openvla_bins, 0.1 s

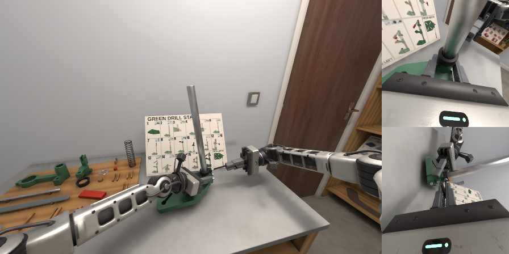R 156 161 522, -97 22 -12, -17 -92 -34, 4. L 60 203 526, 74 11 66, 63 20 -75, 37. Base. Head -27 21. Camera 448, 0 -94 -35

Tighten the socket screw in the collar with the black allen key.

129 128 127 123 129 128 1 128 128 128 128 128 128 0 128 128 128 128 128
